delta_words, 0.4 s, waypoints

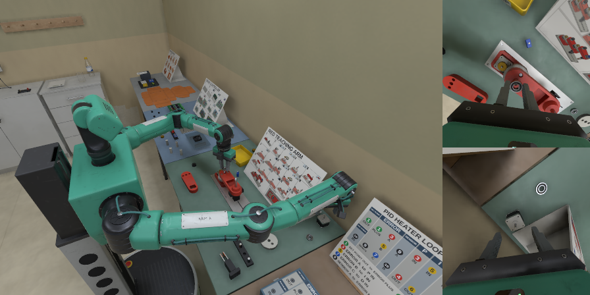R 415 826 660, -1 98 19, -100 0 -2, 67. L -16 793 935, 0 100 0, 81 0 -59, 27. Base. Camera 1713, -3 58 81, 100 4 0

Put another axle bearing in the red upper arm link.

R right 0 L left 1 down 8 away 1 tipaway 0 close 26 B500500500
